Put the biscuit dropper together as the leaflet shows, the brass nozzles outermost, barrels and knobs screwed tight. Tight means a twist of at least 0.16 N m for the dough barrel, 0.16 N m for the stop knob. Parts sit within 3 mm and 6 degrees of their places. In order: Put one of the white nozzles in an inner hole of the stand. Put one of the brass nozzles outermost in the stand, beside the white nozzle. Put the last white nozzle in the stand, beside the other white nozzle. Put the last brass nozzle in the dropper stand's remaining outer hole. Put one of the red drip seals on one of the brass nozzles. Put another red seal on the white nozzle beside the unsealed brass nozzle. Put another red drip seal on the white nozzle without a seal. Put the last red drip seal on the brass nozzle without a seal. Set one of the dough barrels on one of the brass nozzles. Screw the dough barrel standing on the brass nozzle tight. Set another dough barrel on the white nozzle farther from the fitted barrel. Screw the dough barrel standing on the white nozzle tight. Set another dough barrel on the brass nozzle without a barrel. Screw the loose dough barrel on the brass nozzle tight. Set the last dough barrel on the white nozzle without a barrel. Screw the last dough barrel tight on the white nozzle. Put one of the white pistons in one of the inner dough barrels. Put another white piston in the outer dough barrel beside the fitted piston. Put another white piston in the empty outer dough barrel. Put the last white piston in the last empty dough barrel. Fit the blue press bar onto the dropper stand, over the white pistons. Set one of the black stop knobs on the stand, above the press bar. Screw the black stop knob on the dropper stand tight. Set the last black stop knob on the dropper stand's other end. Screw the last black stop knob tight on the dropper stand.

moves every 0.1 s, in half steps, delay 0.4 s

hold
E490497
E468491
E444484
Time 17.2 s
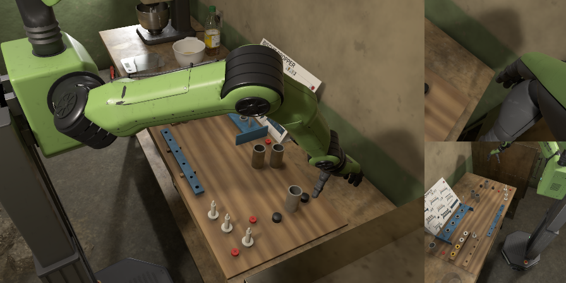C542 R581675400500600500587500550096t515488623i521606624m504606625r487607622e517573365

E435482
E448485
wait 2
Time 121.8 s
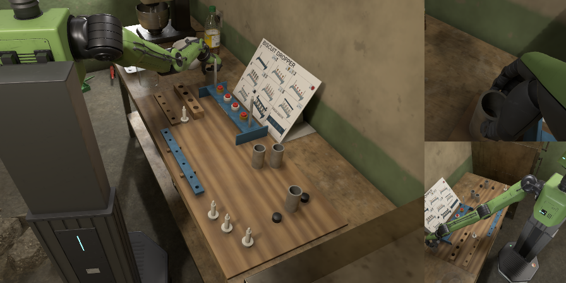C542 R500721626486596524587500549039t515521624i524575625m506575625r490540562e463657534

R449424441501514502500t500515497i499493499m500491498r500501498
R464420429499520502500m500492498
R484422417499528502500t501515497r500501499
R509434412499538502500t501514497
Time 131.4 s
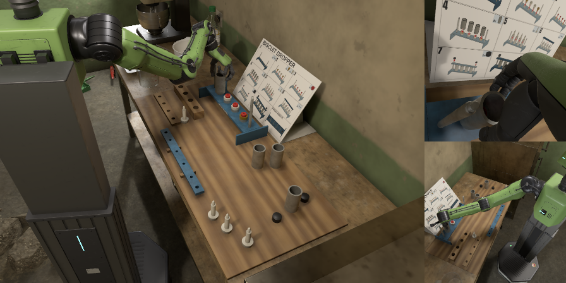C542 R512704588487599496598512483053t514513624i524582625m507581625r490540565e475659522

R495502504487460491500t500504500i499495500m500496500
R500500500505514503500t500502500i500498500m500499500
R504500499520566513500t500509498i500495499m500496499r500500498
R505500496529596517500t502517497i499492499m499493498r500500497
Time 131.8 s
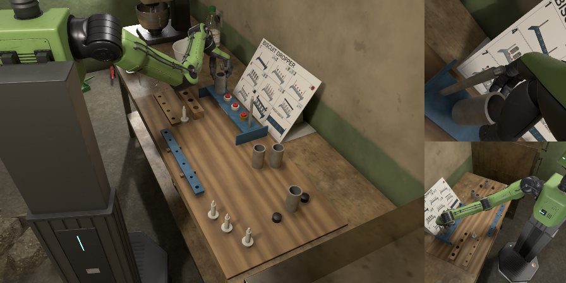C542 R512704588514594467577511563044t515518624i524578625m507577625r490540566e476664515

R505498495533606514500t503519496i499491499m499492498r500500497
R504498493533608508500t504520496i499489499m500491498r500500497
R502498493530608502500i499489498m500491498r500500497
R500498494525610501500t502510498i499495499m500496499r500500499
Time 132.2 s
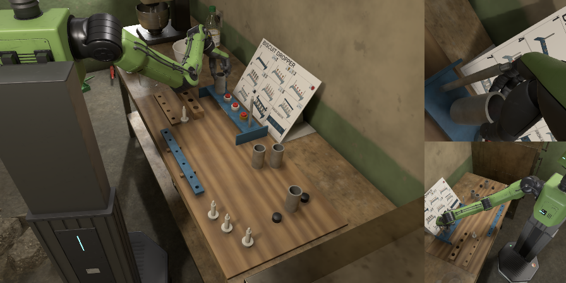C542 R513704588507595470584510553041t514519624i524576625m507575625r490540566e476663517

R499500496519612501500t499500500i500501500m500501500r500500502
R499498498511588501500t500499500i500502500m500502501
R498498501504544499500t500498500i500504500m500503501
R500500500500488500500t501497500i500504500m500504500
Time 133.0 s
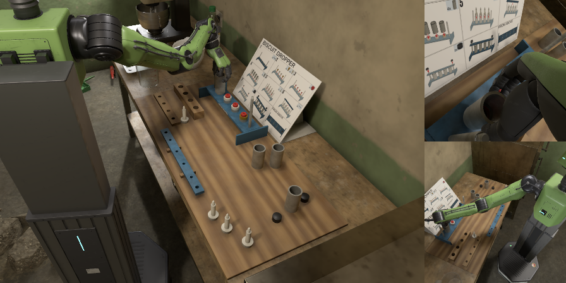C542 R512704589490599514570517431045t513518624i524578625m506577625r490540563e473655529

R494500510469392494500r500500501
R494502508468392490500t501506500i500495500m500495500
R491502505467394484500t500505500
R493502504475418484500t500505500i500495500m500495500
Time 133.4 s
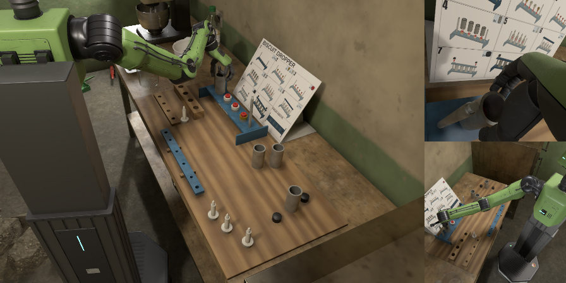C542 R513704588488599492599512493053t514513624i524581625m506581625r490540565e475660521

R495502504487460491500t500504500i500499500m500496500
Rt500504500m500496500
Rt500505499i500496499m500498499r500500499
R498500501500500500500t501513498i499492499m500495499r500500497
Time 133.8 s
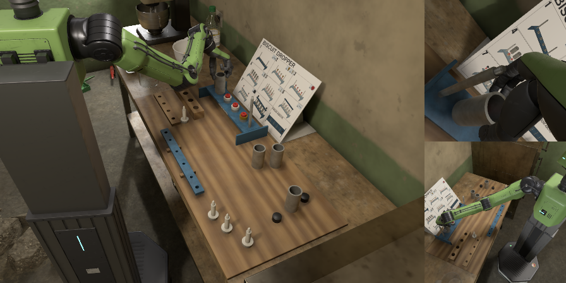C542 R512704588509595469582510556046t515517624i524578626m506578625r490540566e476663516

R498500501t502519496i499490499m500492498
Rm500492498r500500497
Rt502520495i499489498m500490497r500500497
R500500500502508501500t502518496m500491498
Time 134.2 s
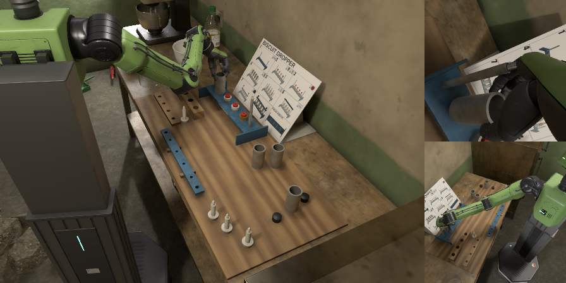C542 R512704589519592466571511569042t515519624i524577625m506575625r490540566e476664515

R504498499513544511500t502517497i499490498r500500497
R506498498525584516500t502516497m500492498
R505498496531604516500t502515497i499491499m500493498r500501497
R505498495534608509500t503514497i499492499
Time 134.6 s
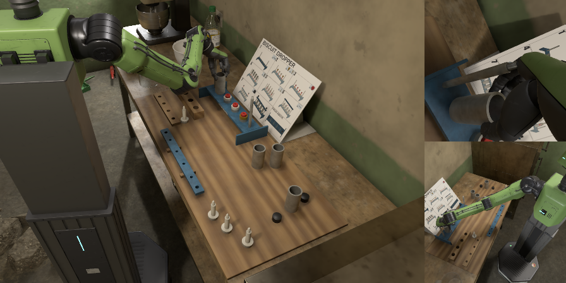C542 R512704588519592466571511569039t514520624i524575625m506574625r490540561e476664515

R502500493533608506500i499493499m500494499r500501498
R500500494527608501500t502510498i499495499m500496499
R498500494521610501500t500504500i500498500m500499500r500500501
R497500497515604500500t499500500i500501500m500501500
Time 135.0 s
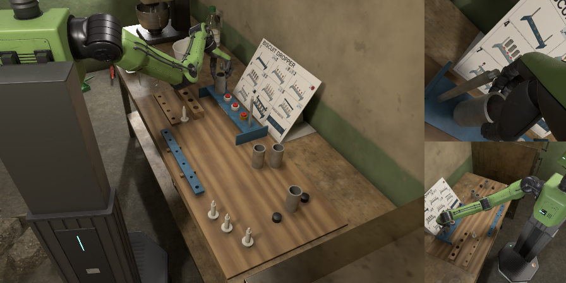C542 R513704588492598482598511518039t514520624i524575626m506574624r490541558e476660520

R498500499506568500500t500499500i500502500m500502500
R498500501502518499500t500497500i500504500m500503500
R500500500496458499500t501496500i500504500m500503500
R502498501489412499500t501495500i500505500m500506501r500499503
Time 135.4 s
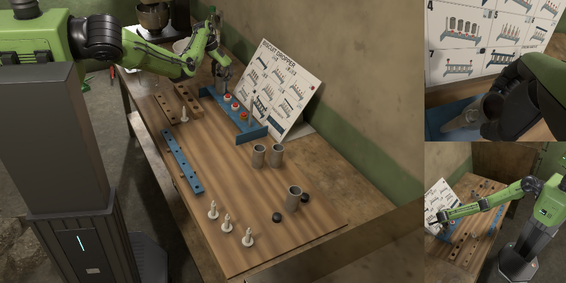C542 R513704588488599510582515444041t514518624i524575626m506574624r490542557e473655528

R501498504482392501500i500503500m500504501r500499505
R498500509475392501500i500501500r500499506
R496502509470392498500
R494502510467392492500t500505500i500496500m500496500r500500503
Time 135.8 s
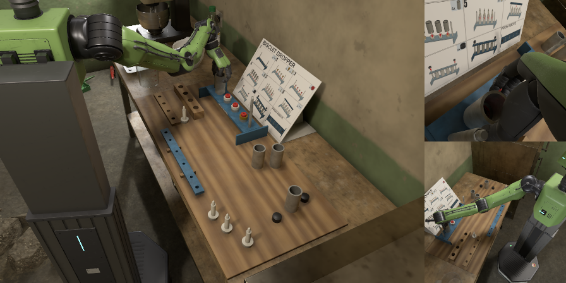C542 R512705588489599511578516439048t514516624i524579626m506578624r490542558e473656528

R493500506467392486500i500495500m500495500
R491500505471402483500t500505500i500495500m500495500
R492502502480438489500t500504500i500494500m500495500
R496502501495484497500t500504500i500499500m500495500
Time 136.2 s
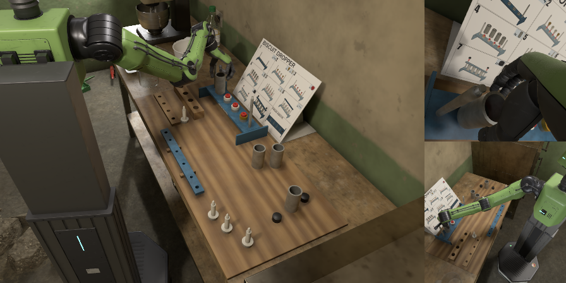C542 R512705588493598480597511522054t515512624i524581626m506582625r490540565e476661519

R502502499513540509500i500497499m500498499
R506500498525584516500t501510498i499493498m500496498r500500498
R507498494531604516500t502517496i499490498m500492497r500500497
R504498493534608509500t503519496i499490499m500491498r500500497
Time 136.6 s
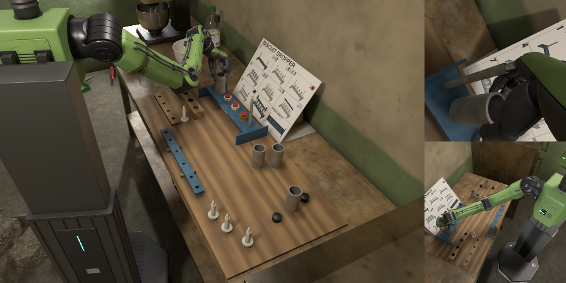C542 R512704588518592466572511568044t515518625i524577626m506576625r490540566e476664515

R502498491532608504500t503519495i499489498m500490498r500500497
R500498492529608500500t502514497i499492499m500493499
R500500494521610501500t500505500i499497500m500498500r500500501
R499500496515604502500t499499500i500501500m500501500
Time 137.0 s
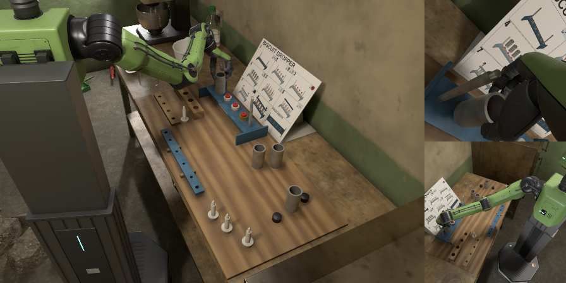C542 R513705589492598481598511518040t514520624i524575625m506574624r490540563e476660520

R498498499506566500500t500498500i500503500m500503500
R498500501502518499500t500497500i500504500m500504500
R500500500496458499500t500496500i500504500m500504500
R501500502489412499500t501495500i499504500m500505501r500500501
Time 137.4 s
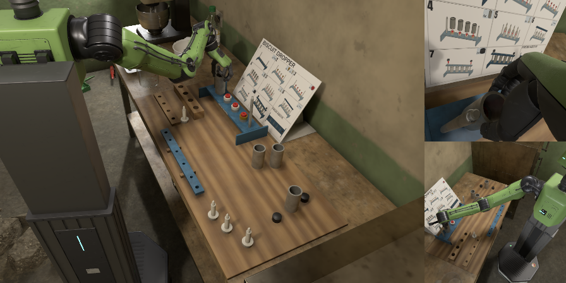C542 R513705588488599510582515444041t514519624i524575626m506574624r490540562e473655528

R501498504481392499500i499502500m500503501r500500502
R500500508475390499500r500500502
R498500509470392498500r500500502
R494502510467394492500t500505500i500496500m501496500
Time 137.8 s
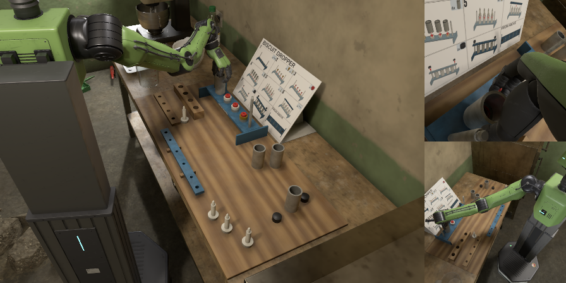C542 R512705588488599509583515447049t514515624i524580626m506579624r490540563e474658525

R492502508467394486500i500495500m501495500
R489502505471400483500t500505500i500495500m500495500
R492500502480438487500t500504500i500495500m500495500
R496500501495484497500t500504500i500499500m500496500
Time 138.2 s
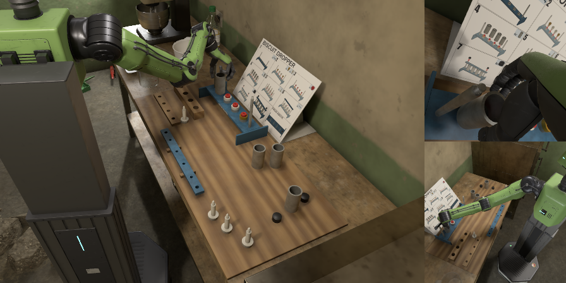C542 R513705588491598484599511512054t515513624i524581626m506581625r490540565e476661520

R502500499513540509500t500501500i500498500m500499500
R504500499525584516500t501508499i500495499m500496499r500500498
R505498496531604516500t502516497i499491499m500493498r500500497
R505498495534608509500t503518496i499490498m499491497r500500497
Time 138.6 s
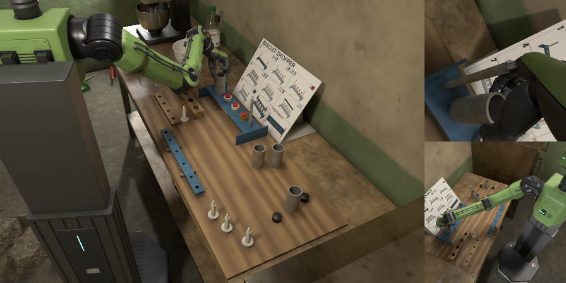C542 R512704588518592466572511569042t515519624i524577626m506575626r490540566e476664515

R502498491532608504500t503519496i499489498m499490497r500500497
R500498492527610501500t502514498i499492499m500493499
R500500494521612501500t500504499i500498500m501498500r500500501
R499500496515604500500t499499500i500501500m501502501
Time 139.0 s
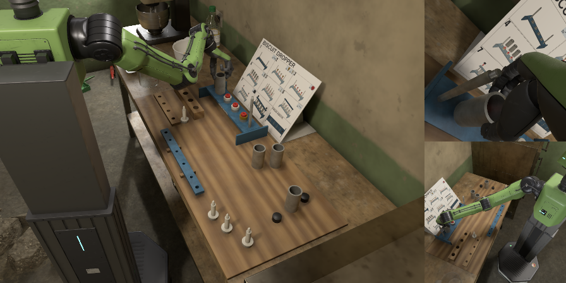C542 R512705588492598482598511519040t514520624i524575626m506574625r490540564e475661520

R498498499508566500500t500498500i500503500m500503501
R498498501502516499500t500498500i500504500m500504500
R502500499496456499500t500496500i500504500m500504500
R502500501489412499500t501495500i500504500m500505500r500500501
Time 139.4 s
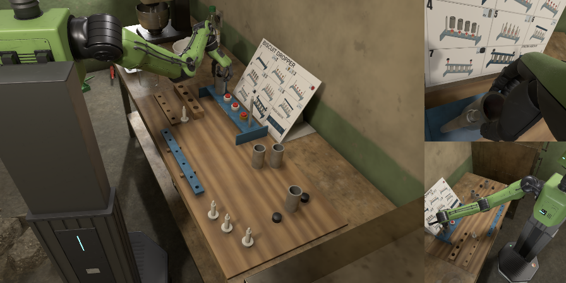C542 R513705588488599510581515444041t514518624i524575626m506574625r490540562e473655528

R501500504482394501500m500503500r500500502
R498500509475392501500i500501500r500500502
R496500509470392496500
R494500508467392492500t501505500i500496500m500496500r500500501
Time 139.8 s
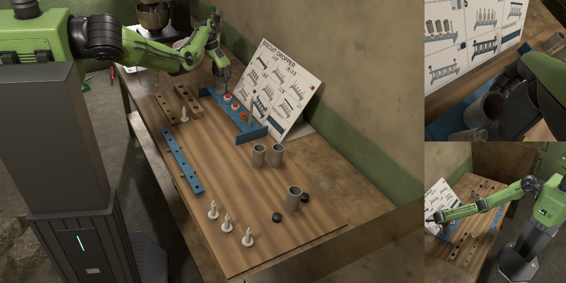C542 R512705588489599511578516440048t513516624i524579626m507579625r490540563e473656528

R491502506467392486500i500495500m500495500
R491502505471402483500t500505500i500495500m500495500
R493502504480438489500t500504500i500494500m500495500
R497500503493478496500t500504500i500499500m500495500
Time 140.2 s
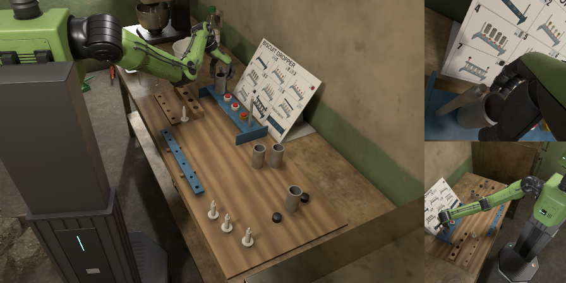C542 R512705588494598480597511522054t515513624i524581626m507581625r490540565e476662519

Ri499497499m500498499
Rt501511498i499494499m500496499r500500498
Rt501519496i499490498m500493497r500500497
R498500501t501519496m500492498r500500497
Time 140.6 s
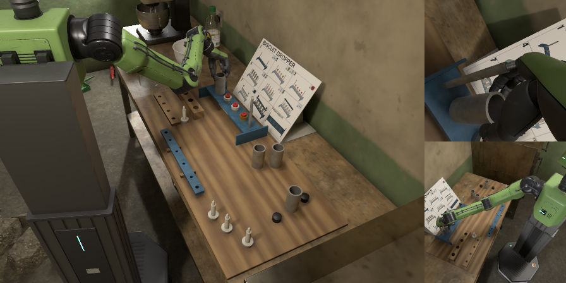C542 R512705588518592466572511569043t515518625i524577626m507576625r490540566e476664515

Rt501519495i499488498m499490497r500500497
R496500501t501518496i499489498r500500497
Rm500491498r500500497
Rt501517497r500500497
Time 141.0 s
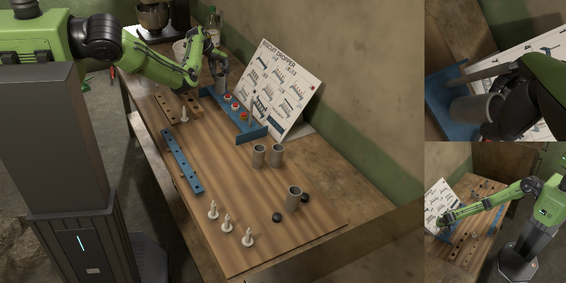C542 R512705588518592466571511569040t515520624i524576625m506575625r490540564e476664515

Rt501516497i499490499r500501497
Rm500492498
R500498500507522504500t501515497i499491499r500501498
R504498499520564513500t501514497m500493498r500501498
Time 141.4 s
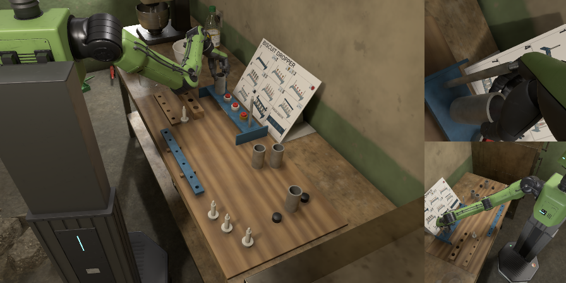C542 R512705589518592466571511569040t515520624i524575625m506574625r490540560e476664515

R505498496529596517500t501513498i499492499
R505498495533608514500t502512498r500501499
R502500493531608508500
R500500492530608504500i500493499m500494499
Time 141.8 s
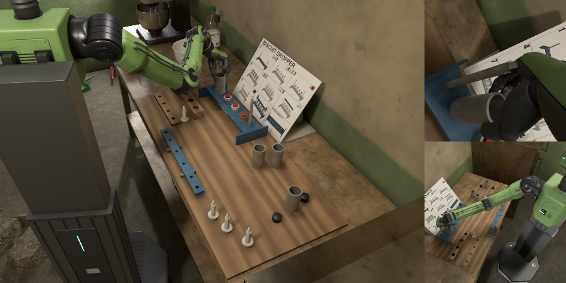C542 R512705589515593467575510565040t514520624i524575626m506575625r490542557e476664515

R498500492525610501500t501506499i500497499m500497500
R496500495519612501500t499500500i499500500m500500501
R495500497511588501500t499499500i499502500m500501500
R496500499504544501500t499498500i500503500m500502500
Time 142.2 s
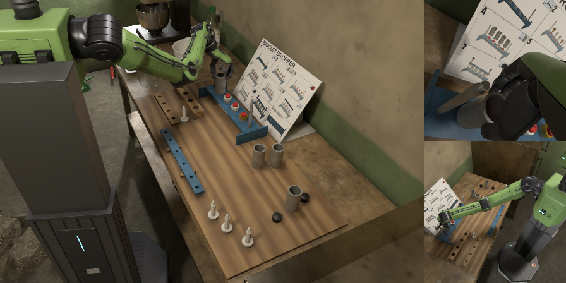C542 R513705588488599490599512499040t514520624i523575626m506574624r490543556e475660521

R498500499498488501500t500496500i500503500m500503500
R500500500492432500500t500494500i500505500m500505500r500499503
R503500503485398500500t501495500m500505500r500498506
R502500506479390499500i500502500m500502500r500498507
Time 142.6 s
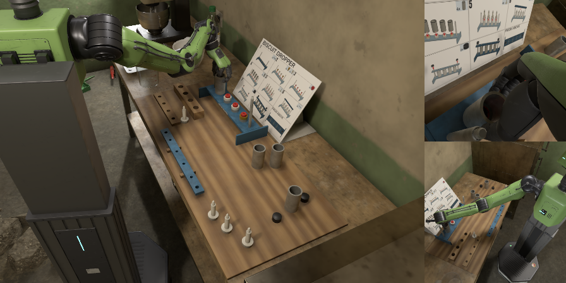C542 R512705588490599514570517431044t514518624i523577626m506577625r490543556e472654530

R498500509472392497500t501499500r500499506
R494500510469394494500i500499500r500499504
R492500508468394490500t500506500i500492500m500495500r500500503
R491502506467394484500t500505500i500490500
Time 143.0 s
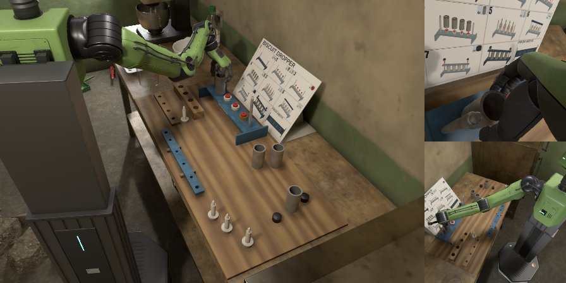C542 R512705588487599499596513474055t514513624i524582626m506582625r490541560e475660522

R493502504473416485500t500505500i500495500m500495500
R494502502487460491500t500504500i500500499m500495500
R498500501505514503500t500504500m500496500
R502500499520564513500t500501500i500496500m500499500
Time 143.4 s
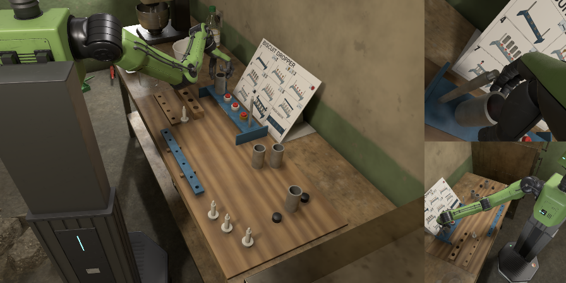C542 R512705588500597474591510540052t515513624i524580626m506580625r490540565e476662518

R505500496529596517500t501507499i500492500m500496499r500500499
R505498495533608514500t502515497i499490499m500493498r500500497
R504498491531608508500t502519496i499490498m500490497
R502498491530608502500t502517496m500492498r500500497
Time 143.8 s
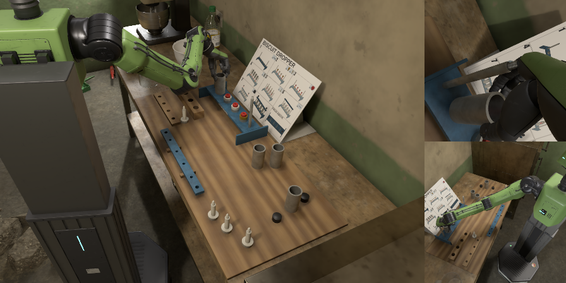C542 R512705588512594468579510560043t515519625i524577625m506575625r490540566e476663516

R500498492525610501500t501508498i499496499m500496499r500500499
R498500494519612501500t499500500i500501500m500501501r500500502
R497500497511586501500t499499500i500502500m500502501
R496498499504542501500t500498500i500503500m500503500
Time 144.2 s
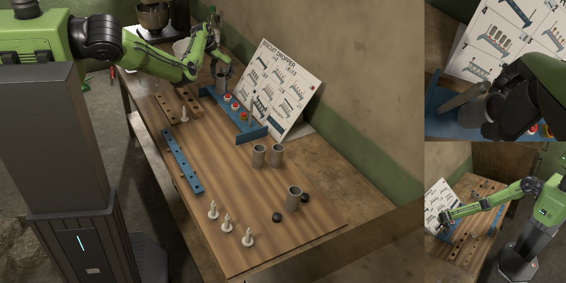C542 R512705589488599490599512499040t514520624i524575626m506575625r490541563e475660521

R499498498498486501500t501496500i500504500m500504500
R500498500494432500500t501495500i500505500m500505500
R501498504487400499500r500500501
R500500506479390499500t500497500i500501500m500501500
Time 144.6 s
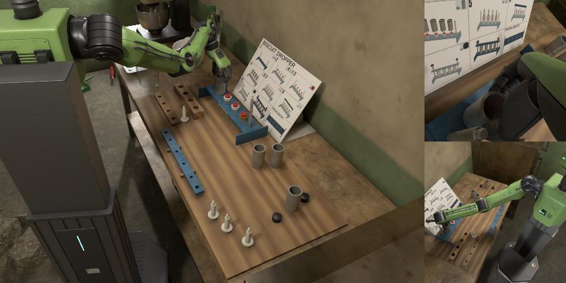C542 R512705588490599514570517431044t514518624i524577626m507577625r490540564e472654530

R498500507472392497500
R496502509469392494500
R494502508466392491500t500506500i499495500m500495500
R491502506467394484500
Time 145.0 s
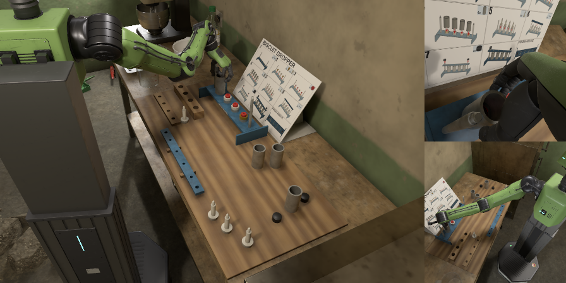C542 R512705588487599503592514464053t515514624i524582626m507582625r490540565e474659524

R491502505475418484500i500495500m500495500
R494500502487460491500t500504500i500495500m500495500
R500500500503514503500t500499500i500499500m500499500
R504500499520566513500t501505499i500497499m500498499
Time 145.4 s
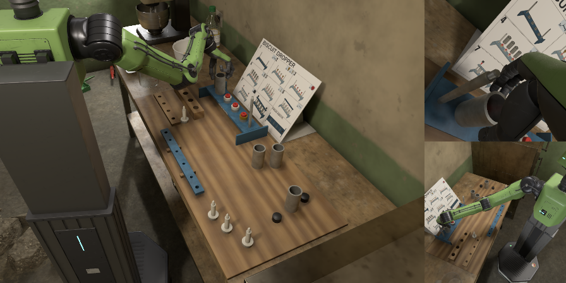C542 R512705588505596471587511549049t515515624i524579626m507579625r490541566e476663516

R505500496529596517500t501513498i499493499m499494498r500500497
R504498493533606514500t502519496i499490498m499490497
R504498491533608508500r500500497
R502498491530608502500t502518496i499489498m500489498r500500497
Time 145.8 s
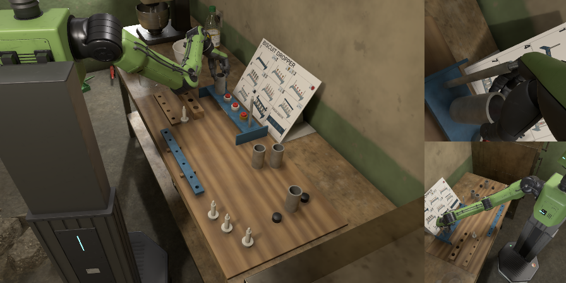C542 R512705589512594468579511560043t515518624i524577626m507576625r490540566e476663517

R499498490525610501500t500509498i499495499m500495499r500500499
R498500492519612501500t499500500i500501500m500501500r500500501
R497500497511588501500t499499500i500502500m500502500r500500502
R495498497504542501500t499498500i500503500m500504501
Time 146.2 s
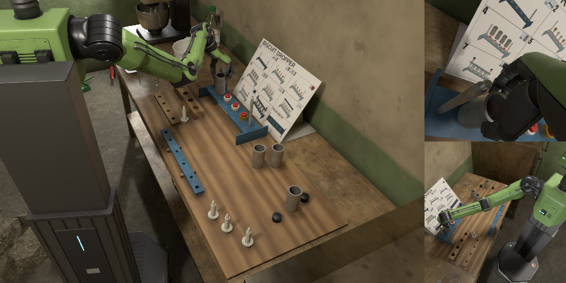C542 R512705589487599494599512490039t515521624i524575625m506575624r490541562e475659522

R499498498498486501500t500497500i499504500m500504500
R502498499494432500500t500495500i499504500m500504500r500500501
R503498503487400499500t500495500m500502500r500500502
R500500506479390499500i500501500r500500502
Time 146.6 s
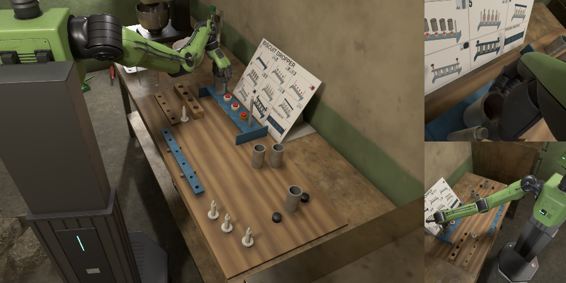C542 R512705588490599514570517430043t515519624i525578625m506577624r490541563e472654530

R498500509473392499500t500498500r500500502
R494502510469392494500
R492502508468392490500t500505500i500495500m500496500
R491502505467394484500
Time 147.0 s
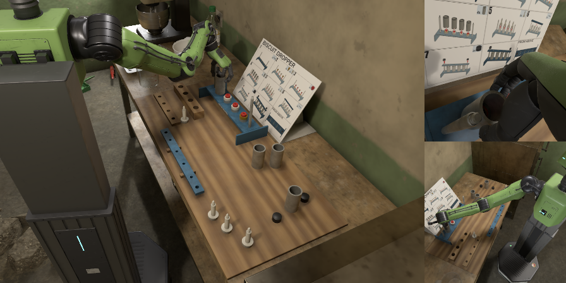C542 R512705588487599503592514464052t515515624i524582625m506581625r490541564e474659524

R493500504475418484500i500495500m500496500
R497500503487460491500t500504500i500495500m500496500
R497502503i500501500m500496500
Rt500499500i500499500m500501500
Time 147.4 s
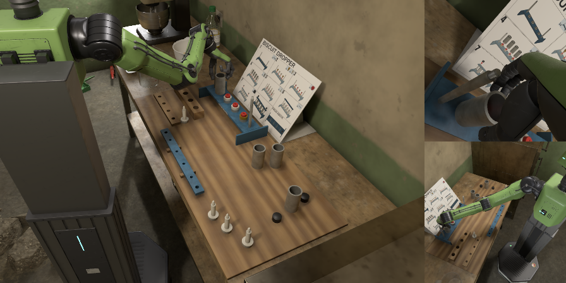C542 R512705588504596471587510548049t515515624i524579625m506579625r490541566e476663516

Rt501507499i500496499m500498499r500500499
R500500500508524506500t502514498i499492499m500494499r500500497
R504498499520566513500t502519496i499490499m500491498
R505498496529596517500i499490499r500500497
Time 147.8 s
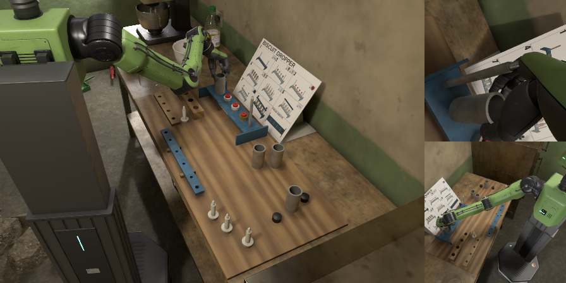C542 R512705589519592466571511570043t514519624i524578625m506575625r490541566e476664515

R505500495532606512500t502519496i499488498m500490498r500500497
R502500493533606508500t503518496
R500500492530608502500t503517496i499489498r500500497
R500500492525610501500t502509498i499495499m500495499r500500499
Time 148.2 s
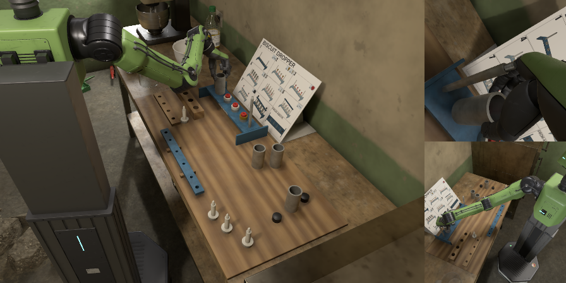C542 R512705589502596472589511545039t514521624i524576625m506575625r490541563e476662518

R498500494517614502500t499500500i499500500m500501500r500500501
R495500497511588501500t499499500i500502500m500502500r500500502
R496500499504542501500t499498500i500503500m500503500
R500500500498486501500t500497500i500503500m500503500
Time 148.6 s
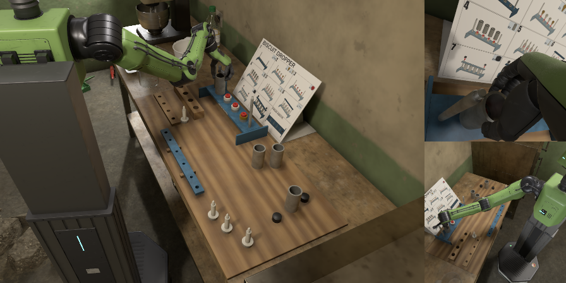C542 R512705588487599501595513471039t515521624i524576625m506574624r490541559e474658524

R502498501494432500500t500494500i500504500m500505500r500500502
R501498504487400497500t501494500i500504500m500505501r500500503
R499500504479390499500i500501500m500501501r500500503
R498500507472390497500t501498500r500500503
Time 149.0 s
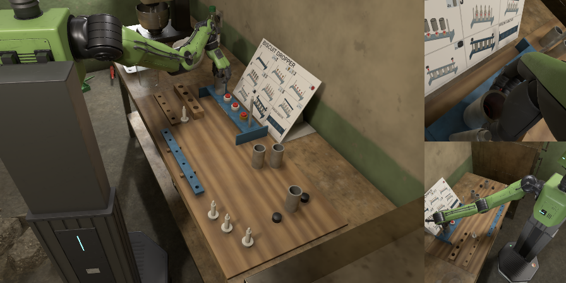C542 R512706589490599514570517431045t513519624i524579625m506578624r490541561e472655529

R496500509469392494500
R494502508466394491500t501506500i500495500m501495500
R491502506467394484500t501505500
R491502505475418484500t500505500i500495500m500495500
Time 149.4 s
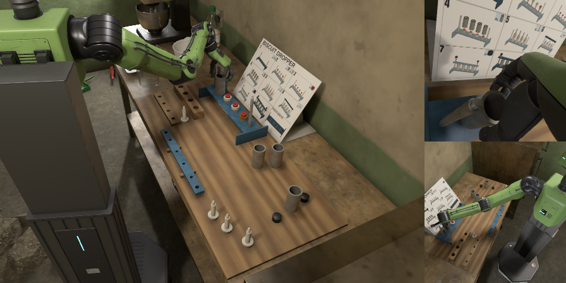C542 R512705588487599496598512483054t514513624i524583625m506582625r490541564e475660522

R494500502487460491500t500504500i500495500m500495500
R500500500505514503500i500499500m500499500
R504500499520566513500i500498500m500498499
R505500496529596517500t501509498i499494499m500494498r500500498
